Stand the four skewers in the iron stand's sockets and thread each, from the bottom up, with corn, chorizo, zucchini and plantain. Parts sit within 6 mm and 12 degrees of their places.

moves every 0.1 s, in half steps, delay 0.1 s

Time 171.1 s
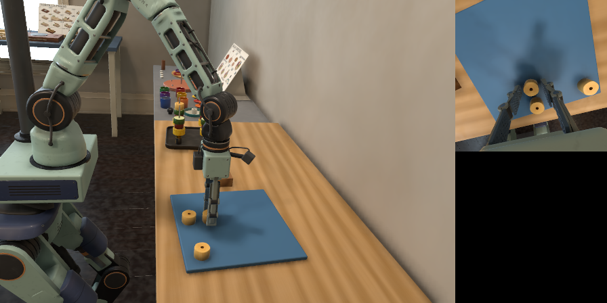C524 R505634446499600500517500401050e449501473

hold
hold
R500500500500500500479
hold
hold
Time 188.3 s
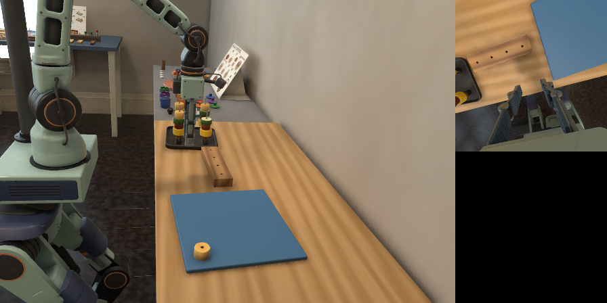C524 R485604495499600500517501401049e413489474

R523526393
R523524393
R522524391
R524524391
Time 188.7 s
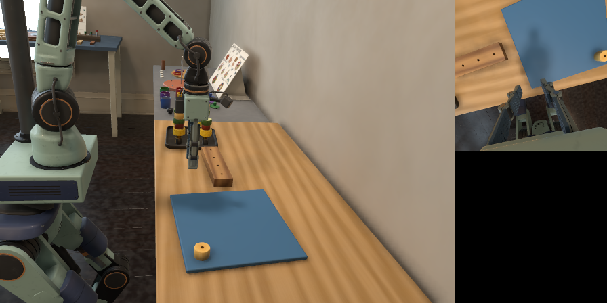C524 R490609471499600501517501401049e418490473

R523526393
R523524393e556516498
R522524391e563518493
R524524391e564522482
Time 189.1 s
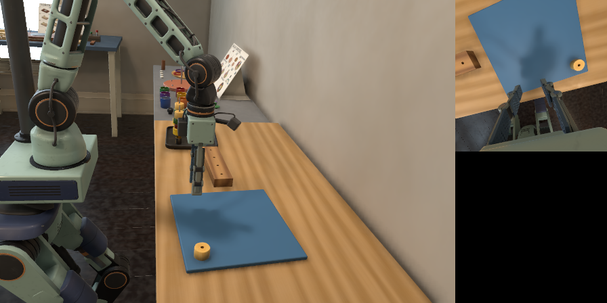C524 R495615447499600501517501401049e430492473

R523528393e564526473
R522528395e563532466
R519528407e555532464
R516528426e544528468
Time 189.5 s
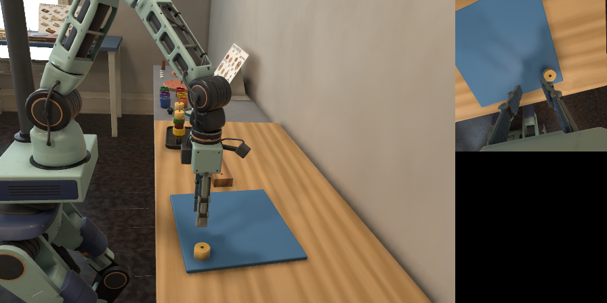C524 R500621424499600501517501401049e445498467

R511520454e528518478
R505508480e511506492
hold
hold
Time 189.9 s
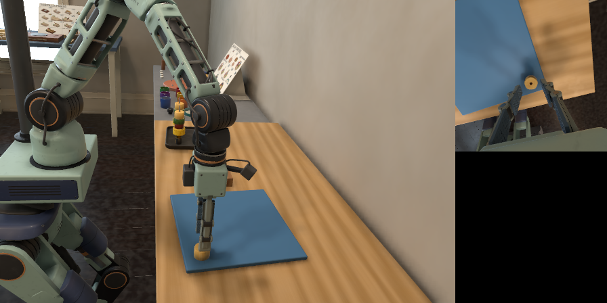C524 R502625413499600501517501401049e452503461

hold
R501522503
R501542503
R500544500
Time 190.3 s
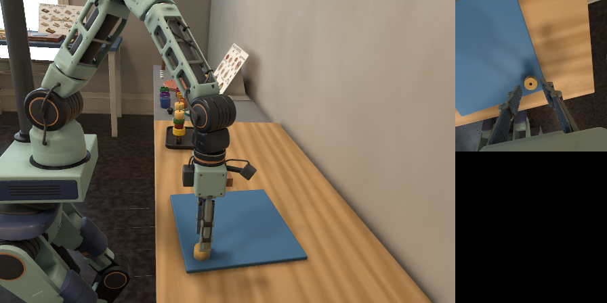C524 R502627413499600500517500401049e452503461

R498534499
R500518500
hold
R500500500
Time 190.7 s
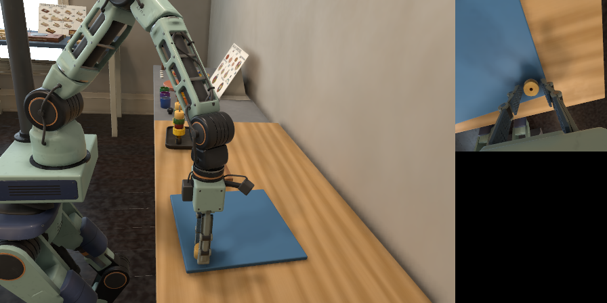C524 R502634413499600500517500401049e456506460

R500500500
R500500500501500498480
hold
hold
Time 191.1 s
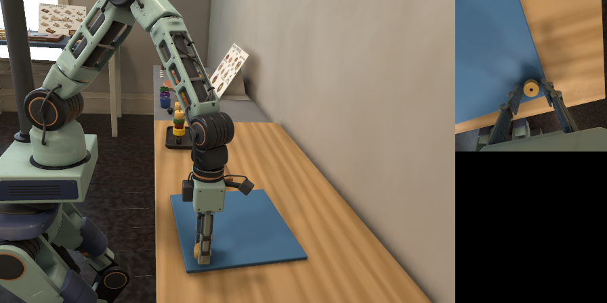C524 R502634413499600500517500401049e456506460

hold
hold
R500500500499500502492
R500494500
